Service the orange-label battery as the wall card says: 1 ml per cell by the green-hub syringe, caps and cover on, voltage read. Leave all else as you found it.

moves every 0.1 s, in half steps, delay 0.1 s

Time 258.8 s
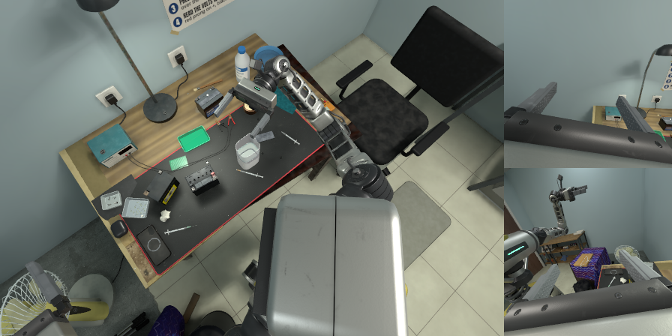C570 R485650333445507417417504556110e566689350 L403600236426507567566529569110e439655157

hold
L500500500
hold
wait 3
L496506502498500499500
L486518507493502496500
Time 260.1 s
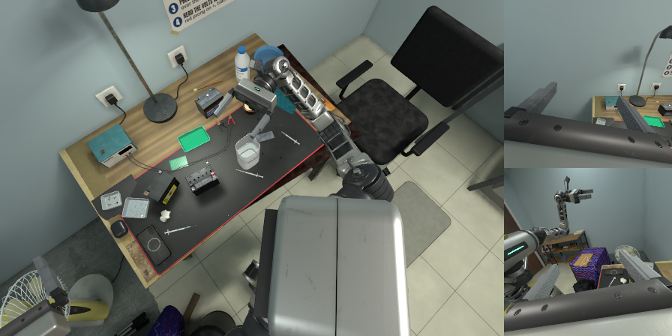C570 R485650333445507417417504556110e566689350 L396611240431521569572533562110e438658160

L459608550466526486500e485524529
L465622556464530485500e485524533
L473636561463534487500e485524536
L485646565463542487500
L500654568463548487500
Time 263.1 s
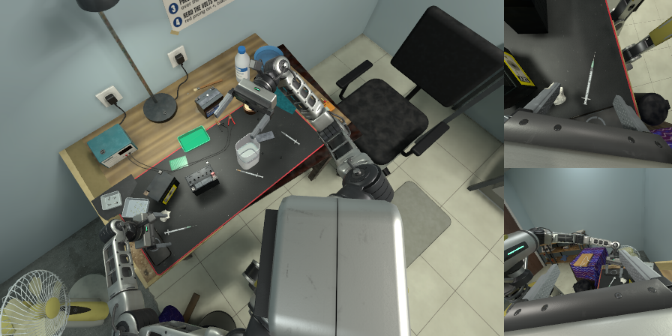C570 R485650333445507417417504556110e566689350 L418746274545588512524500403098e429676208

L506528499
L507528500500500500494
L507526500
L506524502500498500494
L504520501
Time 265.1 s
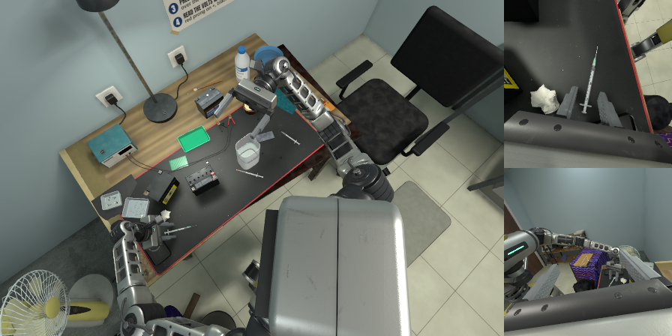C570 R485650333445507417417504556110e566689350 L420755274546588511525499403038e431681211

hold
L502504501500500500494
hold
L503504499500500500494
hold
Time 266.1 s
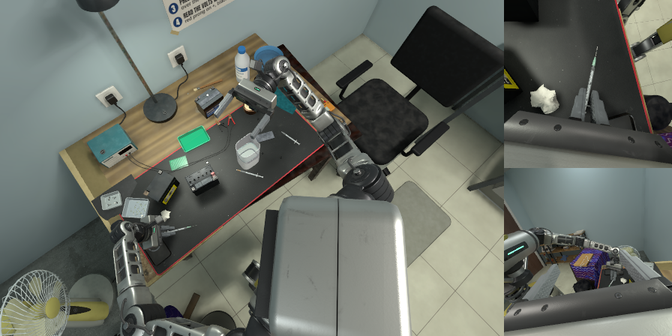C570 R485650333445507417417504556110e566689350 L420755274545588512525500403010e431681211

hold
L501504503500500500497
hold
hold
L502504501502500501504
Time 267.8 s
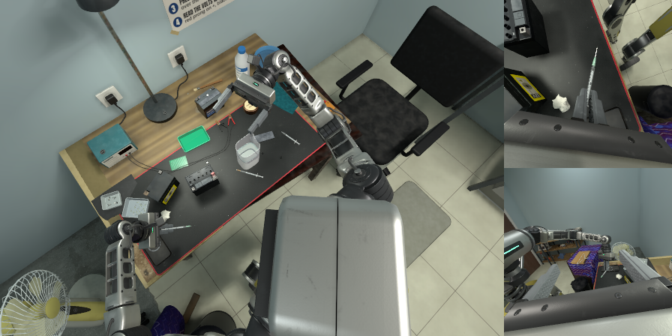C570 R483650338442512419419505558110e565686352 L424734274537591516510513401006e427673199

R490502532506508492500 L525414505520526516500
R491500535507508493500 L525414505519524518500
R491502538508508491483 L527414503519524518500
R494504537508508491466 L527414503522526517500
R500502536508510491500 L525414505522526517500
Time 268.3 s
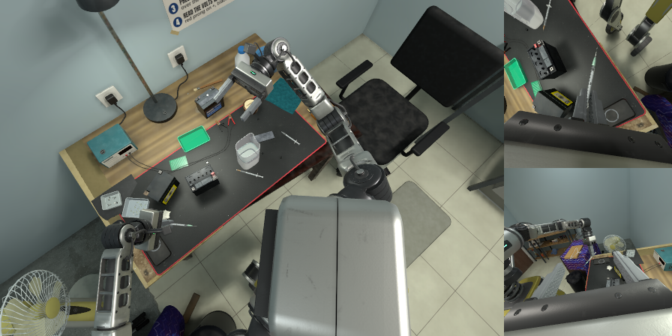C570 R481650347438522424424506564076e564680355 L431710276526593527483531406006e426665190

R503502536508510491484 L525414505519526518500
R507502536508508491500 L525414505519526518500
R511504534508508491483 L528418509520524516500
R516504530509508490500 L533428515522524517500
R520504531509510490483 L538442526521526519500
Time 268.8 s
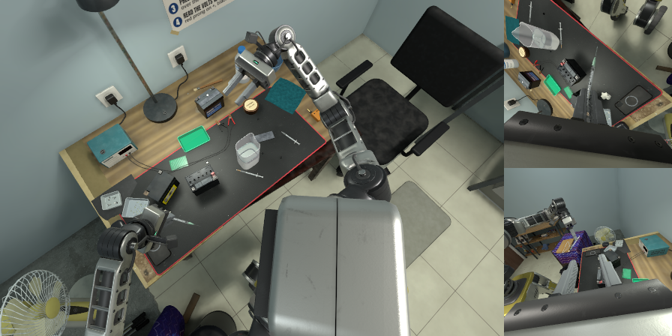C570 R482651356435532431429507570040e565675358 L438689277518591538459542419006e425658187

R523504530508510491500 L545460540519526518500
R526504530508508491500 L552476552519524518500
R530504527508508491500 L558488561521524519500e492502550
R533504522508508491500 L560492565521524519500
R534504518508508491500 L560494565522526517500
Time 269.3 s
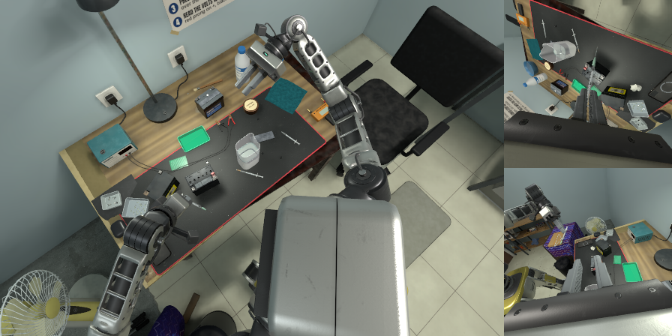C570 R490652365433544441437507577023e571671360 L452679291513584552431546443006e423656196

R534504518508508491500 L556494567522526517500
R534502514508508491500 L552498566521524519500
R535502509508508491500 L548500569521524519500
R537504506508508491500 L545502569522524517500
R538504501508508491500 L545504569522524517500
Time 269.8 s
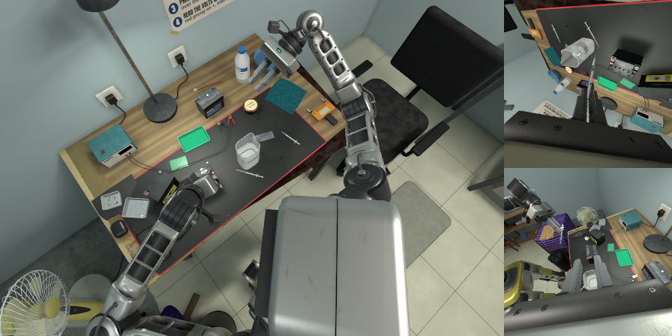C570 R499653368432554450443505582023e580667360 L466678309513575565413540471006e424659213

R537502499508508491500 L542504570521524519500
R539502495508508491500 L542504570521526519500
R541502494508508491500 L543504568521526519500
R539502492508508491500 L543504568521524519500
R533502494507508493500e538488487 L543504568521524519500
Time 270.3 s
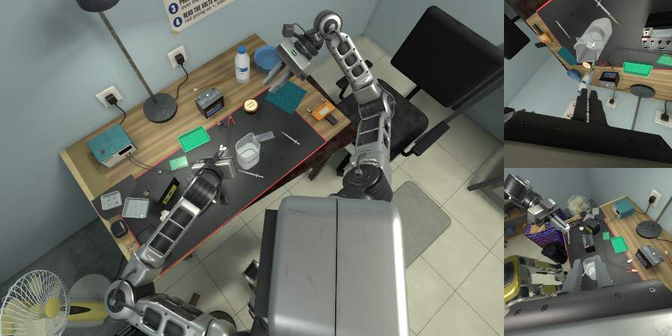C570 R510654368434563460450503587023e592664357 L478680328517564575404527500006e428663229

R531502494506506492500 L543504568520524516500
R528502495504504493500 L543504568520524516500
R525500495505504496500 L542504567521524519500
R519500496505504496500 L537506559519522518500
R512502496 L531510547515518513500
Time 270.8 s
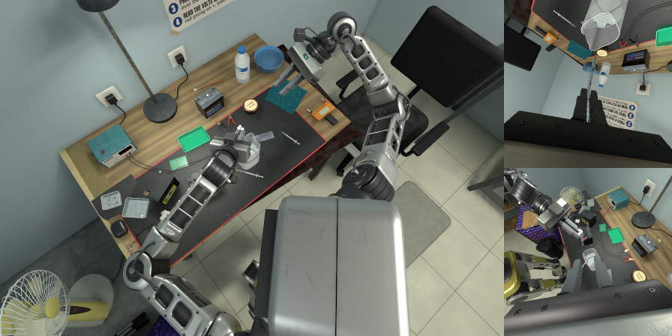C570 R518654366435569467455500590023e601660354 L490681347525552581404507525006e435664243

R501504496501502498500 L519510530510510507500
R488510492 L507508514503504502500
R471518485 L503506507502502501500
R454528479 L502506504502502501500
R440536471501500498500
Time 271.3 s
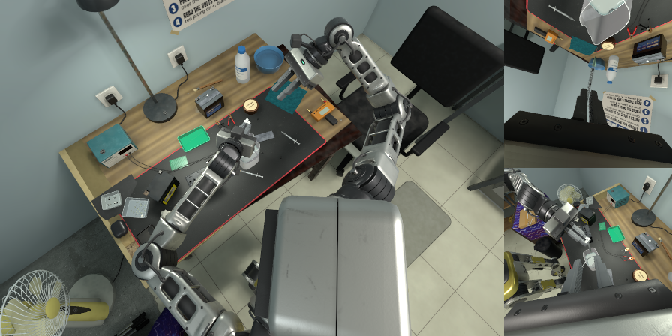C570 R514657364436570469457500590023e602661354 L494683353529549583406500533006e439665248

R431542466
R433540467 L500500500
R441536470
R457526478
R473518487
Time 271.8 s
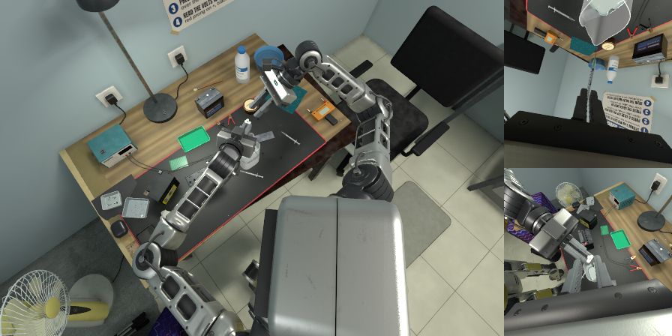C570 R498667355436571469456500590023e592667356 L494684353529548582406500533006e439665248

R487508494
R497502498
hold
R500500500
hold
R497504498
R494510498
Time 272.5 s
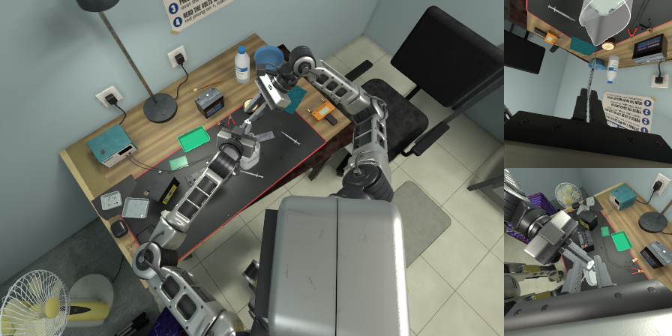C570 R495669354436571469457500590023e589669357 L494684353529548582406500533006e439665248

R491518496
R488524497
R489524498
R494520498
R498514499
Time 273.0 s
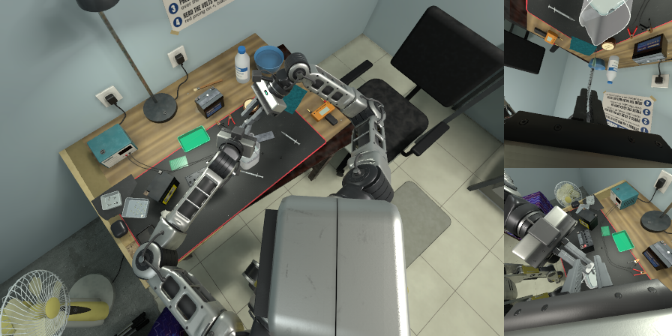C570 R492674353436571469456500590023e589671356 L494684353529548582406500533006e439665248

R500510500
R500504500
hold
R500500500498500499496
hold
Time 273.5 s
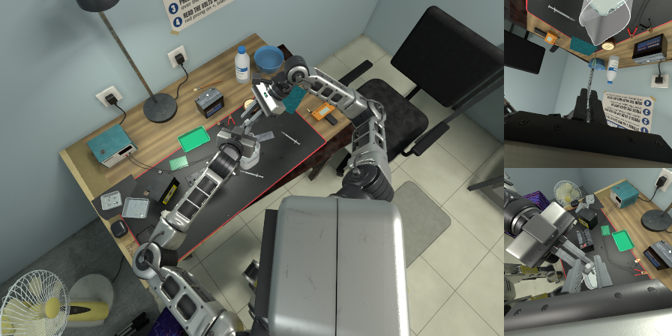C570 R492676353436571469457500590020e589672356 L494684353529548582406500533006e439665248

R500500500500500500496
hold
R500500500500500500496
hold
R500500500500500500497
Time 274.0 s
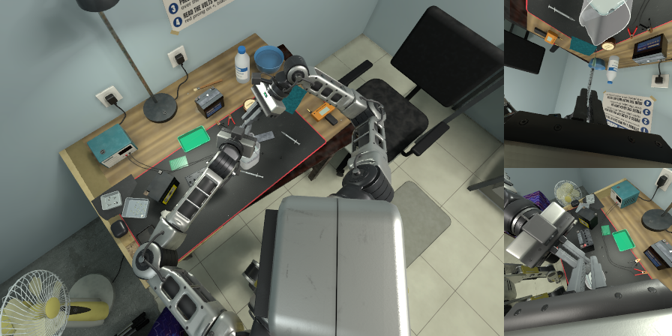C570 R492676353436571469456501590011e589672356 L494684353529548582406500533006e439665248

hold
R500500500500500500497
hold
hold
hold
R500512500 L500512500
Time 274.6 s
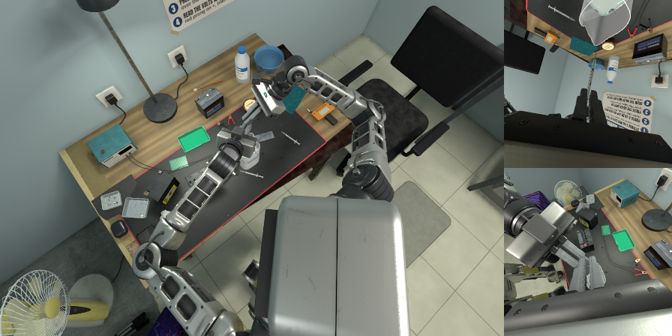C570 R492676353436571469456501590007e589672356 L494684353529548582406500533006e439665248

R501528498 L500528500
R501552498 L500550500
R500570500 L499568502
R500584500 L499582502
R500588500500500500500 L499584502
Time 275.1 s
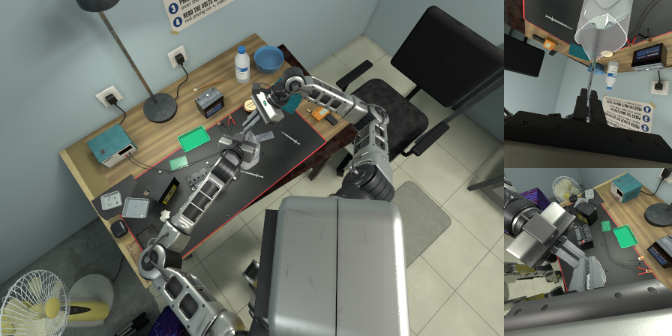C570 R492688353436570469457500590007e592675353 L494696353529548582406500533006e440671247

R501580498e512530479 L500576500
R501568498 L500562500
R501548498 L500542500
R501530498 L499524502
R501514498 L499510502
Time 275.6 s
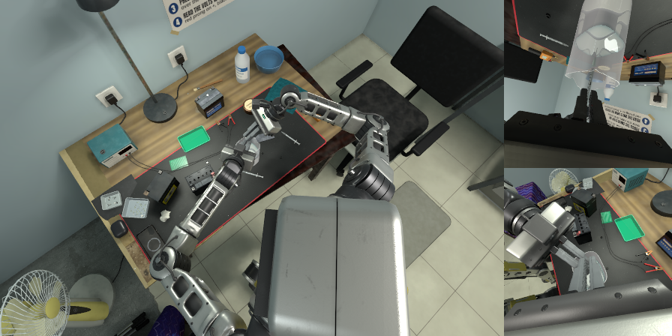C570 R492706353436570469457500590007e595681349 L494713353529549582406500533006e444680245

hold
hold
R501496498
R501490498
R501478498
R499468497
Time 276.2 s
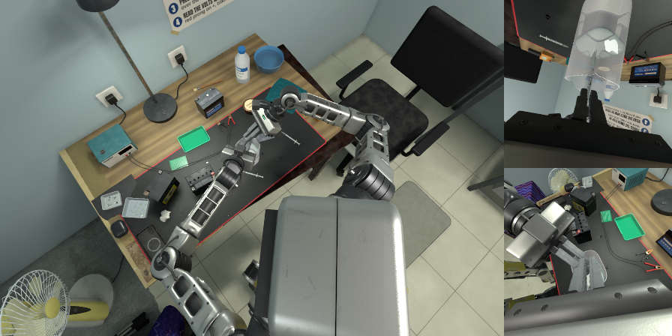C570 R492706353436570469457500590007e595681349 L494714353530548582406500534006e445680245

R499464497
R499462497
R501460498
R501460498
R501466498
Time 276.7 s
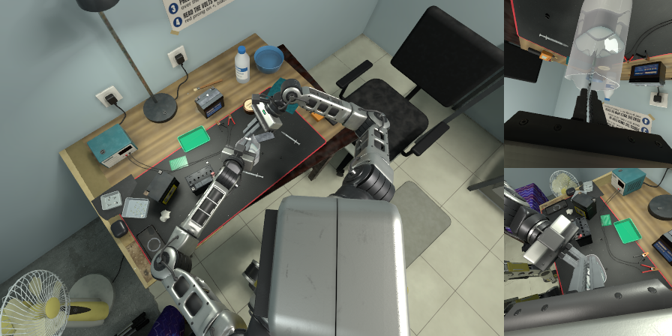C570 R492698353436571469457500590007e594678351 L494713353529548583406500533006e445681244

R500470500 L498500499
R500468500 L498490499
R500460500 L500474500
R500442500 L500448500
R500420500 L500426500e486466507
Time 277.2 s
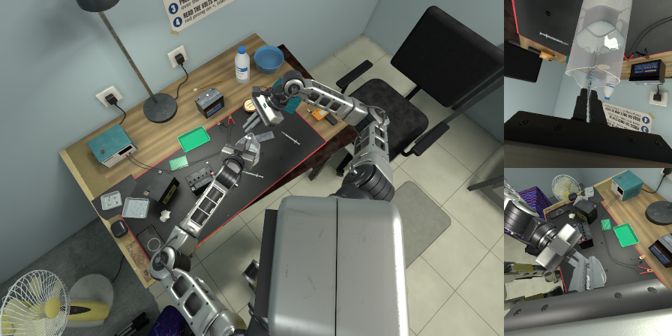C570 R492690353436571469457500590007e593675353 L494711353529548583406500533006e444679245

R498406499 L498412499
R495404497 L495410497
R479418488499498502500 L480422487499498502500
R461436479499494502500 L462444477499496502500
R439466466500492500500 L439472466498492499500
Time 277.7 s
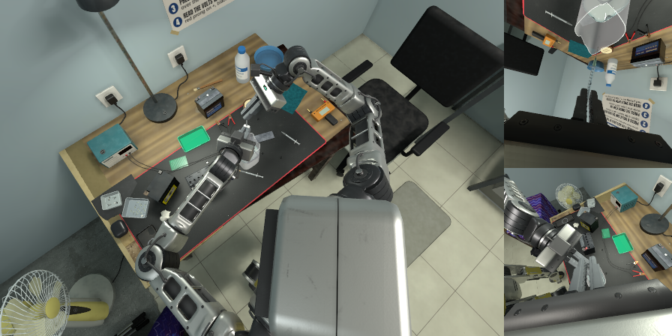C570 R492668352437571469456500590007e583669358 L493689353529548583406500533006e439667246

R421492456499490502500 L421498456498490499500
R414512452499488502500 L413520451498490499500
R414526449499488502500 L414532449498488499500
R415534450499490502500 L414540449497488501500
R415536450499490502500 L413542451497488501500
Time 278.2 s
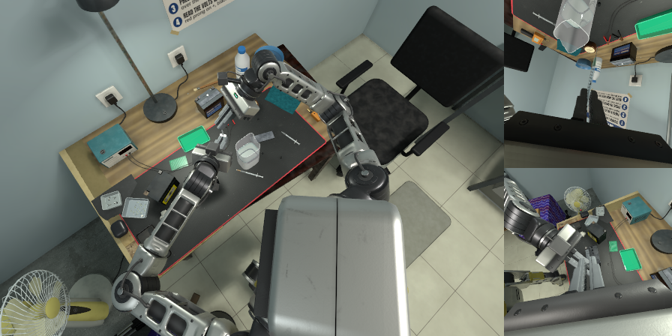C570 R471664340440571462448501585007e560670360 L472686341521548585403500524006e429666229

R414536452502490501500e423520475 L414544452497488501500
R414538452500488500500 L414544452498488499500
R415538450499488502500 L415544450498488499500
R419538452499490502500 L417544451499488502500e488476443
R432538461499492502500 L429546459499490502500e488464461
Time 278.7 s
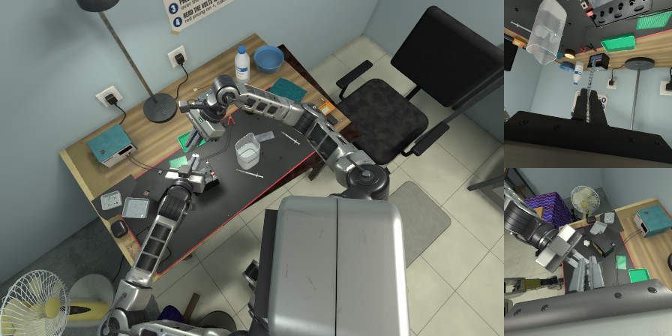C570 R447675326444571457439500579007e539674353 L449697327512548587401500514006e425667210

R447540471499494502500 L444546469497492501500e492470476
R468540483500496500500 L466546482
R487538491500498500500 L485544490
R497528498 L495534497
R502518501 L500524500
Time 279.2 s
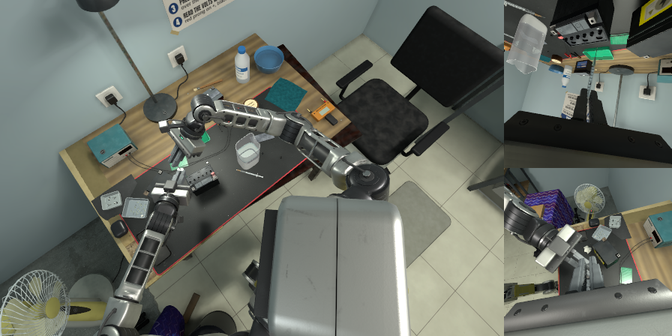C570 R435685319447571454435500576007e530676346 L437707320507548587400500508006e424662203

R502508501 L500514500
hold
hold
R503500499 L501506498
R504502498 L502510497
R504504498 L502510497
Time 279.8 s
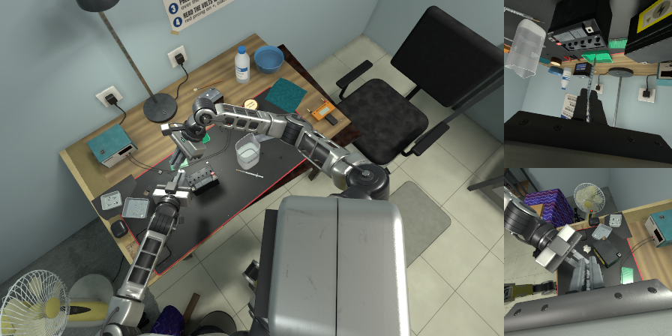C570 R435688319446570454435500576007e531678346 L437710320507548587400499508006e424664203

R504504498 L502510497
hold
hold
R500498500
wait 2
L500506500
R502500501
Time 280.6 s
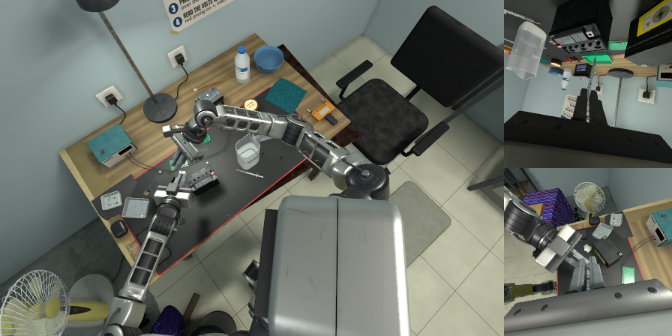C570 R436689318446570454435500576007e532679346 L437712319507548587400499508006e425665202

R502506501 L500512500
R502510501 L500516500
R502510501 L500516500
R499506502 L500512500
hold
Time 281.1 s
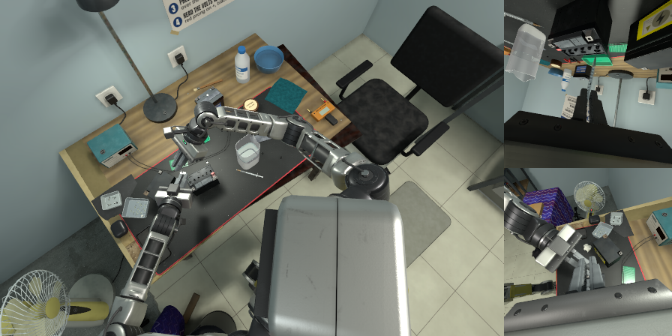C570 R436691318446570454435500576007e532680346 L437714319507548587400499508006e425666203

hold
R502498501 L500504500
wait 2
R500502500 L500508500
R500510500 L500510500
R500520500 L500512500
R502528501 L500510500
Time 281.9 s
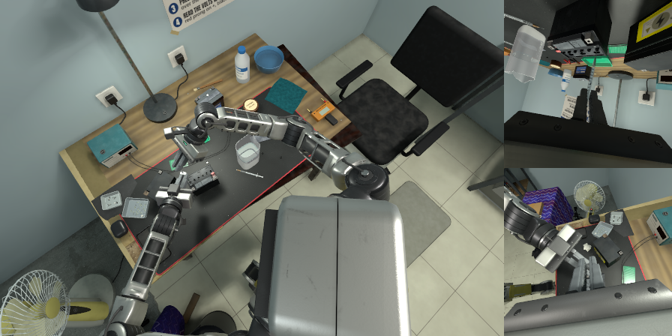C570 R436693318446570454435500576007e533680346 L437715319507548587400500508006e425667203

R502536501 L500506500
R500538500
R500538500
R502538501
R503538499
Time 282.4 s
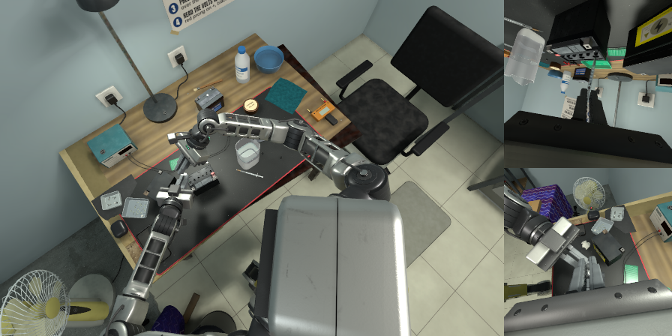C570 R436701318446570453435500576007e534684344 L437717319507549587400500508006e425668203

R500532500 L499498502
R500522500 L499496502
R500506500 L500490500
R501484498 L500476500
R502462501 L502460501
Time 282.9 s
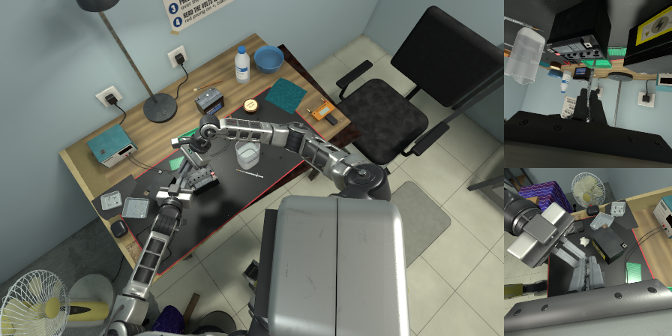C570 R436708318446570454435500576007e536686343 L437716319507549587400500508006e425667203

R512446508500502500500 L510444507
R524440514 L523436516500502500500
R544444527500506500500e532490524 L544440527501506498500
R562452537500508500500 L562448537501510498500
R576460544498510499500 L575456543501510498500
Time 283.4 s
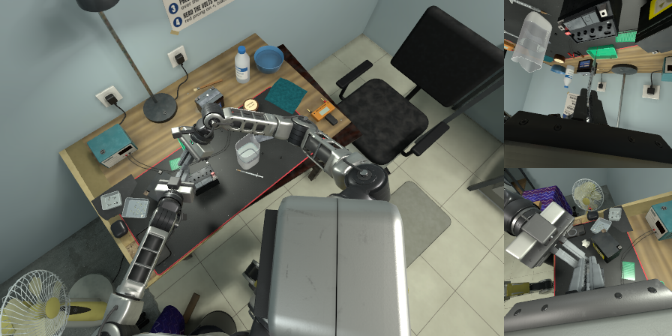C570 R441694322445570455437500577007e538682348 L442702323508549587400500510006e424662206

R582464546498510499500 L581460548500510500500
R584464547501510498500 L583462549502512501500
R582464546501510498500 L581462548503512499500
R582464546500510500500 L581462548501512498500
R584466547498510499500 L581464548500512500500
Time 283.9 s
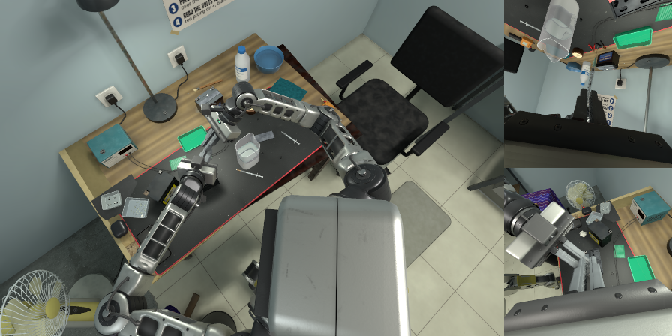C570 R462684335441570461445500583007e558679356 L464691335517549586402500519006e426661222

R584472547498510499500 L584468547500512500500
R584480547500510500500 L582476546501512498500
R581494545500510500500e587484493 L580490547501510498500
R573512542500510500500 L573508542502510501500
R555538530 L552536530
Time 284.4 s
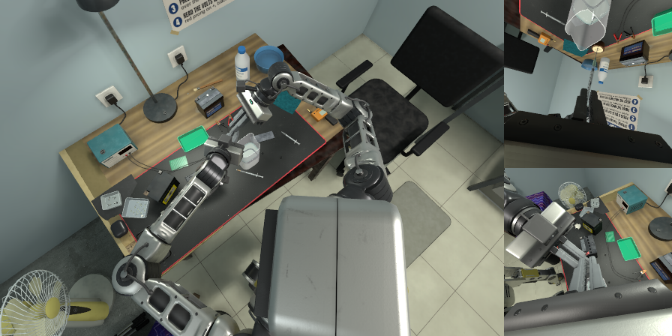C570 R484677348437570467453500588007e582673357 L486685349526549583404500529006e433658242

R534562518501504498500 L533560520501504498500
R514584507 L513580509
R504594501 L503590502
R501590498 L500588500
R501576498 L498574499
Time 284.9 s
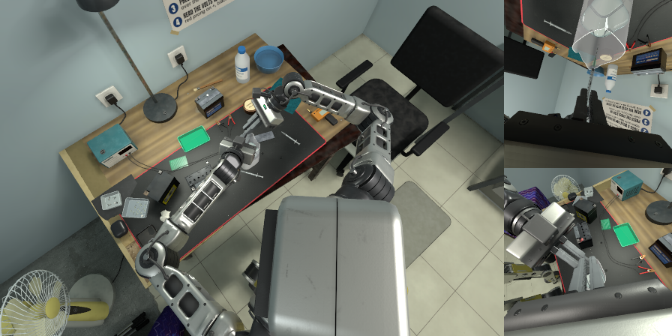C570 R492691353436570469457500590007e595674352 L494699353529549582406500533006e440669247

R501554498 L497550501
R501532498 L497530501
R501516498 L497514501
hold
hold
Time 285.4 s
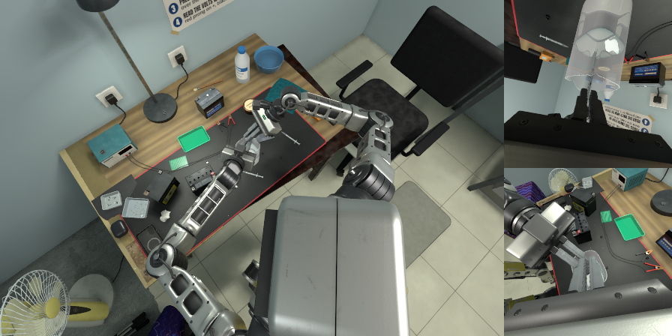C570 R492706353436570469457500590007e597678350 L494714353529548582406500533006e443676246

hold
R500496500
R500490500 L497498501
R500480500
R501472498
R501468498
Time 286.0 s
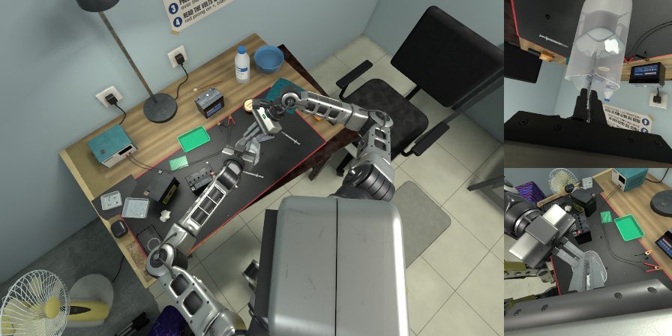C570 R492704353436570469457500590007e596677350 L494714353529548582406500533006e443676246

R500466500
R500464500
R500464500
R503468499 L500502500500500500500
R502472501 L500500500
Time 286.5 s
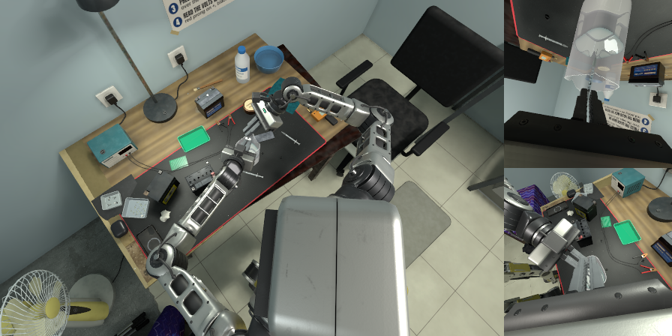C570 R492695353436570469457500590007e595674352 L494714353529548583406500533006e443676246

R500472500 L500490500
R500468500 L500478500
R500448500 L500456500
R500426500 L500432500
R500410500 L498416499
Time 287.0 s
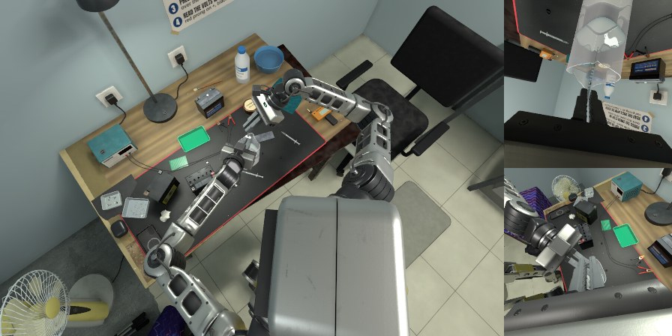C570 R493686353436571469457500590007e594672354 L494708354529548583406500533006e442673246

R498404499 L497410498
R486412493499498502500 L487418491497498501500
R470430484499496502500 L471436483498496499500
R448458470499492502500 L449464468498494499500
R429484459499490502500 L430490457498490499500
